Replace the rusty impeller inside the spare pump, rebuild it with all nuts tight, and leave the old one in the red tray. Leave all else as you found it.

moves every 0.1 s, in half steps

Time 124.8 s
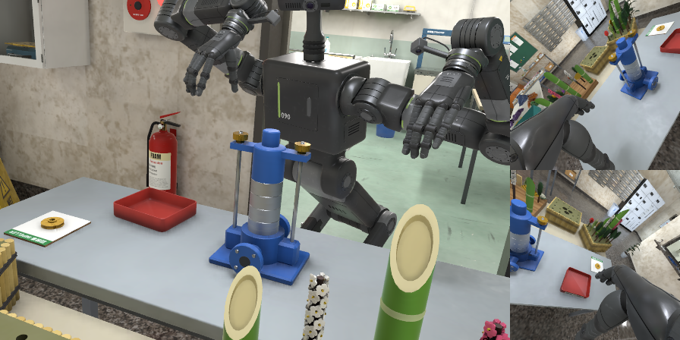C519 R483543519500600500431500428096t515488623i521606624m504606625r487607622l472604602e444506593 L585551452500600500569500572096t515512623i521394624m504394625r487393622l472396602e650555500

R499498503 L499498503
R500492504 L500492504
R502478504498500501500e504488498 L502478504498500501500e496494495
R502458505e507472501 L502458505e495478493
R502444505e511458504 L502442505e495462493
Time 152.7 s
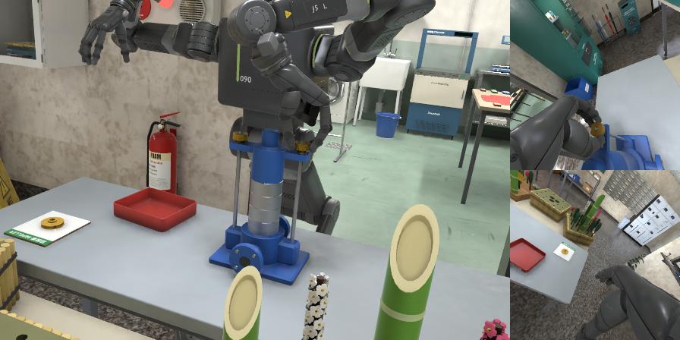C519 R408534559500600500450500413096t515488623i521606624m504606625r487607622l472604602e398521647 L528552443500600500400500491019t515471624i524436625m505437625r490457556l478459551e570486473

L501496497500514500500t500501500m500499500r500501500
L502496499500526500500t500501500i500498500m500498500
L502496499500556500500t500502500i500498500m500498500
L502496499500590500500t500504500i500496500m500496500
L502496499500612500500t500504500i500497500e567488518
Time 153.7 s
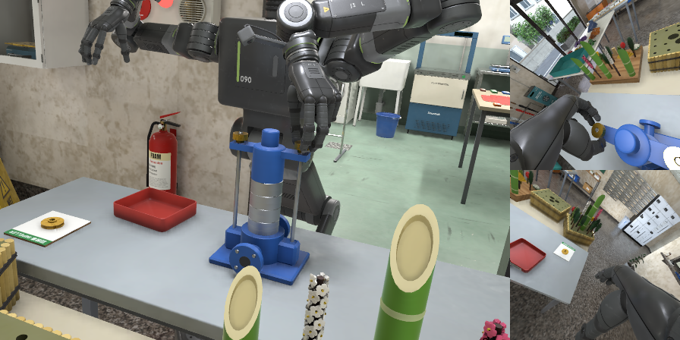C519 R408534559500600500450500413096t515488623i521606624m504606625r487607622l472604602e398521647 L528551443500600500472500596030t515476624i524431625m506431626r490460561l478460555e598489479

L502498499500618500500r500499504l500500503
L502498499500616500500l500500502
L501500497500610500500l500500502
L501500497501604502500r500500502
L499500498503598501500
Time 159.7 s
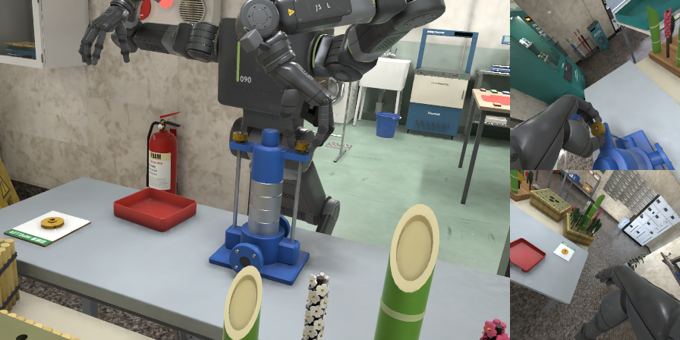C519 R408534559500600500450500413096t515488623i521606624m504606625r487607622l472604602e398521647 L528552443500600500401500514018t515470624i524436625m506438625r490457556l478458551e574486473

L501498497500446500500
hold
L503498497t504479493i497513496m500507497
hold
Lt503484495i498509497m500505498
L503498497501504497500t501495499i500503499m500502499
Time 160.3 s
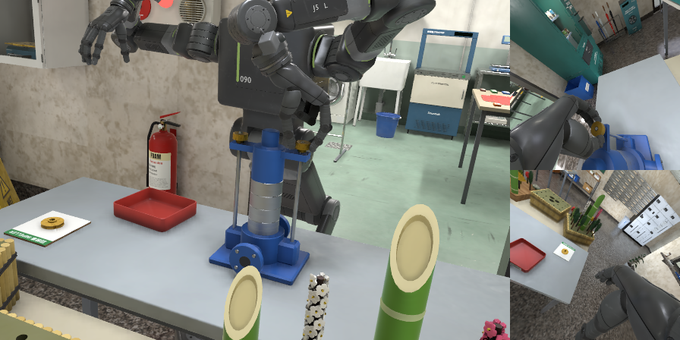C519 R408534559500600500450500413096t515488623i521606624m504606625r487607622l472604602e398521647 L528552443499600500401499490018t514470624i523436625m506438625r490457556l478458551e571486473

L503496497501508497500t500501500i501500500m500499500
L501496497500516500500t501501500i501499500
L501496497500532500500t501501500i500498500m500498500
L502496499500564500500t501502500i500497500m500498500e526486510
L502496499500596500500t500504500i500496500m500495500r500501501l500501501
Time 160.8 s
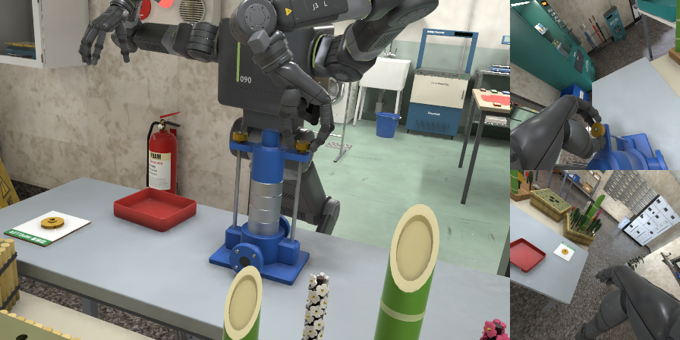C519 R408534559500600500450500413096t515488623i521606624m504606625r487607622l472604602e398521647 L528551443500600500400500505023t515473624i524434625m506435625r490457556l478458551e573485474

L502494499500616500500i500497500m501495500r500501502l500501504e571484521
L502496499500620500500r500502506l500501503
L502496499500620500500r500501504l501501506
L503500501500620500500r500501507l501501504e614548520
L502498499500620500500r500501505l501501504
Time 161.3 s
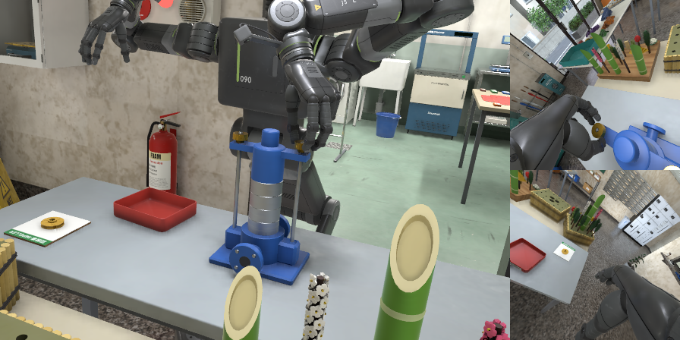C519 R408534559500600500450500413096t515488623i521606624m504606625r487607622l472604602e398521647 L528551443500600500456500590031t515476624i524430625m506430625r490459562l478460557e594487478

L502498499500620500500r500501504
L502498499500618500500
L502500499501616502500r500500501l500500501e584560542
L500500500501608502500
L499498498501600502500
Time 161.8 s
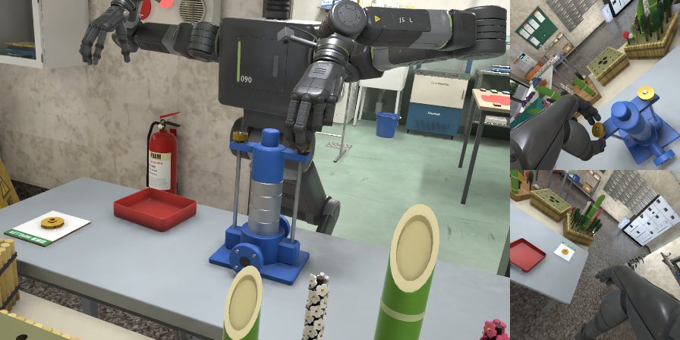C519 R409534559500600500450500413096t515488623i521606624m504606625r487607622l472604602e398521647 L528551443501600500543499590031t515476624i524430625m506430625r490460566l479461559e616502487

L499500498501596502500
L500500496501596502500
L500500496500598500500e494528487
L499498498500600500500e475536469
L500500500500606500500
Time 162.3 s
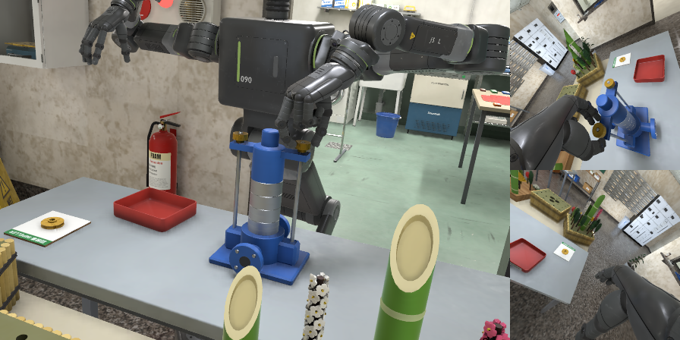C519 R409534559500600500450500413096t515488623i521606624m504606625r487607622l472604602e398521647 L528550443501600500598499522031t515476624i524430625m506430625r490460566l478461560e617509486

L500502500500612500500
L497500499498618501500
L497500499501620502500
L498500501501622502500
L499502503500622500500e397486450
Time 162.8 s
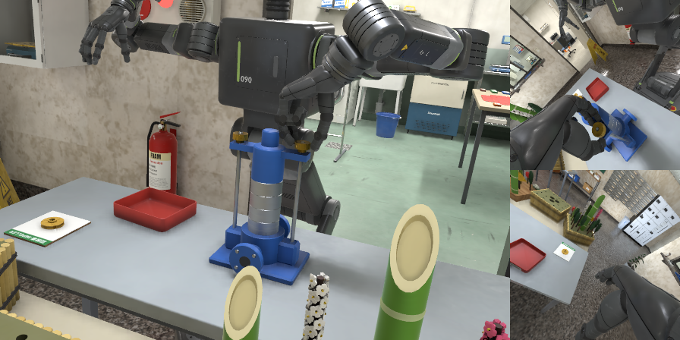C519 R409534559500600500450500413096t515488623i521606624m504606625r487607622l472604602e398521647 L529551443499600500573501432031t515476624i524430625m506431625r490460566l478461560e600511474

L498500501499622498500
L500498500499612498500e403482469
L500502500499602498500e418474484
L502502499497594499500e431438498
L502500499497600499500e430412509
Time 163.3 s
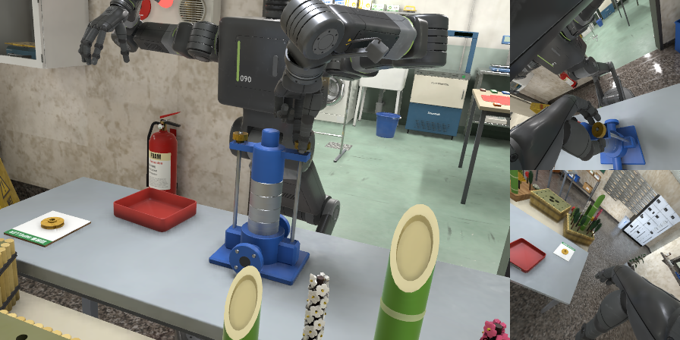C519 R408534559500600500450500413096t515488623i521606624m504606625r487607622l472604602e398521647 L528551443499600501497501400031t515476624i524430625m506430625r490460566l478461560e579504468

L504502500499602498500e435416516
L503498501499574498500
L503500501500534500500
hold
hold
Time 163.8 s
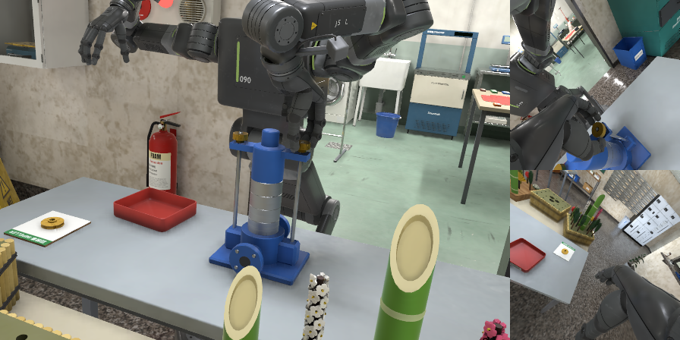C519 R408534559500600500450500413096t515488623i521606624m504606625r487607622l472604602e398521647 L528551443500600500443500418031t515476624i524430625m506430625r490460566l478461560e570493470

hold
hold
Lt500497500i499502500m500502500
L500500500500498500500t500495500i499505500m500505500
L502500499500496500500
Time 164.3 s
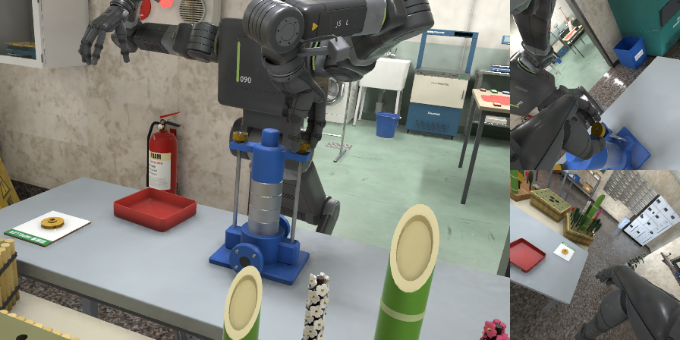C519 R408534559500600500450500413096t515488623i521606624m504606625r487607622l472604602e398521647 L528552443500600500443500418027t515474624i524432625m506432625r490460566l478461560e570494470

L502500499500492500500t500495500i500505500m500505500
L502498499500478500500t501500500i500505500m500505500e503496501
L502498499500458500500t501496499i500502500m500501500
L502498499500426500500t502488496i499505498m500504498r500500498l500500498
L500500500500400500500t503479494i499508497m499507496r500500497l501500497
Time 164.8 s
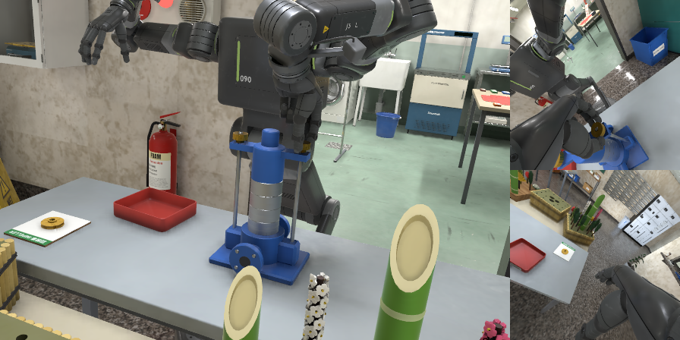C519 R408534559500600500450500413096t515488623i521606624m504606625r487607622l472604602e398521647 L528552443500600500469500405021t514472624i524436626m507436625r490460566l478461559e573494469

L503500501500386500500m499508496e582528507
L503498501500382500500t502484496i499507498m499506498r500500497l501499497
L503498501501380502500t502483495i498508498m500506498r500500497e608536522
L501498502498382501500t503481494i498509497m500507497l501500498
L501498502498380501500t503480494m500508497r500500497l500500498
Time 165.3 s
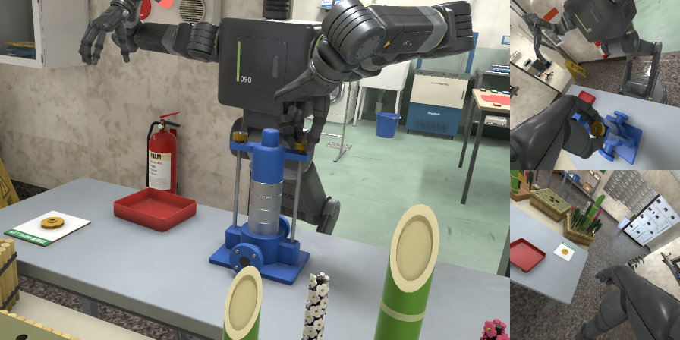C519 R408534559500600500450500413096t515488623i521606624m504606625r487607622l472604602e398521647 L528552443501600500562500422019t514471624i523436625m506436625r490460561l479460555e595501473

L501498502500382500500i499510497l500500498
L501498502501384502500r500499497l500500498
L498498501498386501500l500499498
L498498501498392501500
L498498501498400501500r499499498
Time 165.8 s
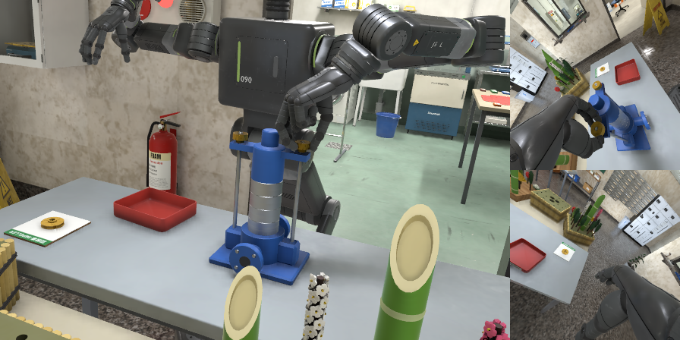C519 R409534559500600500450500413096t515488623i521606624m504606625r487607622l472604602e398521647 L528552443501600500600499498019t514471624i524436625m506437625r490459558l479460552e616505485

L498498501500404500500
L498498501500408500500l500499499
L497498499500408500500e503504501
L497498499499404498500t504481494r500498499e487504486
L497498499499398498500e470500472
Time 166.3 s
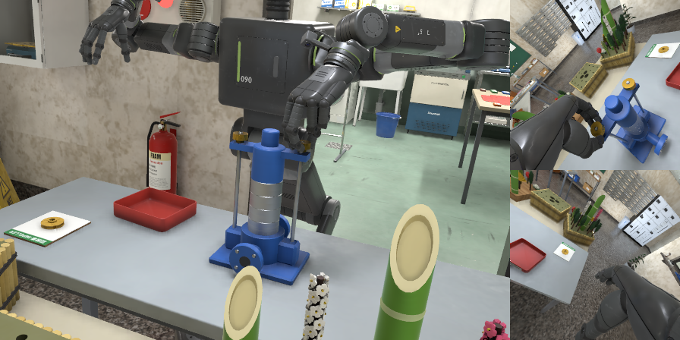C519 R409534559500600500450500413096t515488623i521606624m504606625r487607622l472604602e398521647 L529552443499600501572500570019t513471624i524436625m506436625r490458556l478458551e619506488

L497498499498394496500
L497498499499388498500
L499498498498382496500
L499498498498380496500e394444453
L498498496498378496500
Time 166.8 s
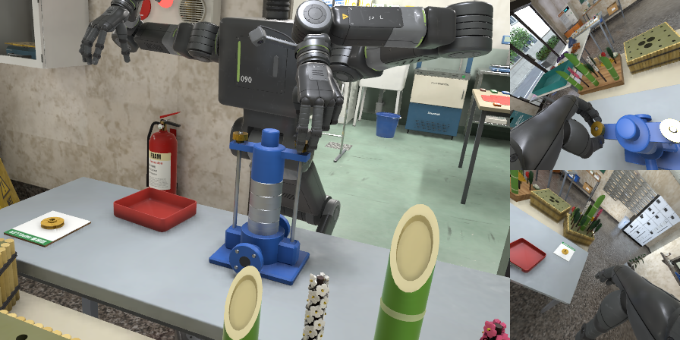C519 R409534559500600500450500413096t515488623i521606624m504606625r487607622l472604602e398521647 L528552443499600501478499597019t514471624i524436625m506437625r490457556l478458551e602498478

L498498496498380496500e389456466
L501498497501380497500e394454479
L501498497501380497500e397448491
L501498497501380497500e404456496
L501498497501380497500t505480494e418472497
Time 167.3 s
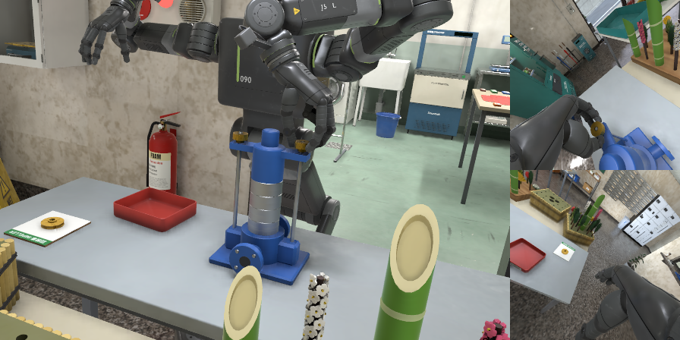C519 R408534559500600500450500413096t515488623i521606624m504606625r487607622l472604602e398521647 L528552443499600500410499543019t514471624i524436625m506437625r490457556l478458551e578487473

L501498497501404497500
L502498499501448497500
L504498498
hold
hold
Lt502490497i499505498m500504498
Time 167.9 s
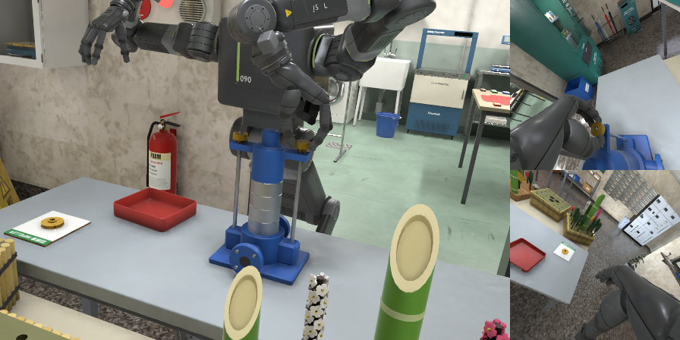C519 R408534559500600500450500413096t515488623i521606624m504606625r487607622l472604602e398521647 L528551443500600500400500491019t515471624i524436625m506437625r490457556l478458551e571486472

L504498498500506500500t499500500i500501500m500501500
L504496498500516500500t500501500i500499500m500499500
L502496499500530500500t500501500i500498500m500498500
L501496497500562500500t500501500i500497500m500497500e525486511
L502496499500596500500t500502500i500497500m500497500
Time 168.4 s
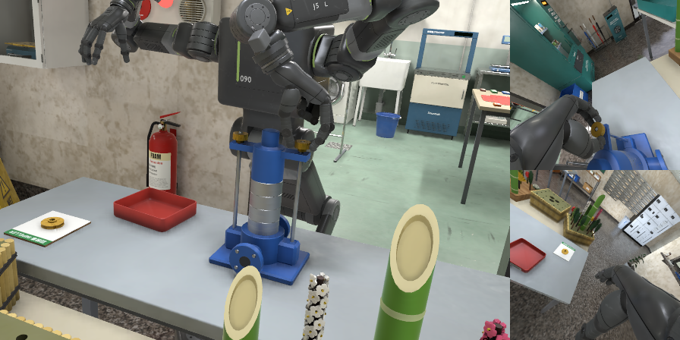C519 R408534559500600500450500413096t515488623i521606624m504606625r487607622l472604602e398521647 L528551443500600500400500505023t514473624i524434625m506435625r490457556l478458551e573485473

L502496499500616500500t500503500i500497500m500496500
L503496501500618500500e583500520
L502496499500620500500r500501502l500500503
L500498500500620500500r500502506l501502505
L500500500500622500500t501500500r500502504l500502503e617562527
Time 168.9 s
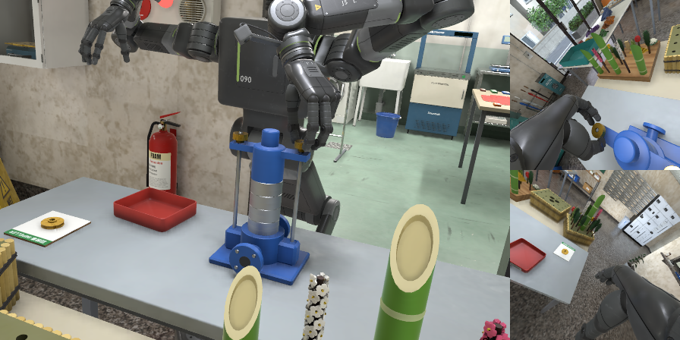C519 R408534559500600500450500413096t515488623i521606624m504606625r487607622l472604602e398521647 L528550443500600500456500590030t514476624i524431625m506431625r490458558l478459553e594487478

L502498499500620500500r500502506l501502505
L504498498500618500500r500501505
L502498499501614502500l501501504e586562541
L502500499501608502500
L499498498501602502500r500500502
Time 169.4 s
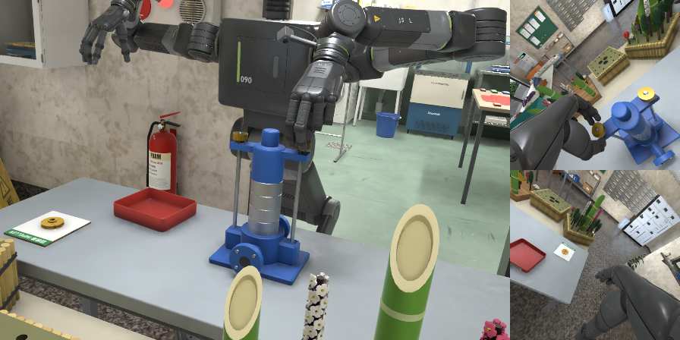C519 R409534559500600500450500413096t515488623i521606624m504606625r487607622l472604602e398522647 L528550443501600500551499586030t515476624i524431625m506430625r490460565l479461559e616502487

L499500498501598502500r500500501
L498500496501596502500
L500500496500596500500
L499500498500600500500e477524473
L500500500500608500500
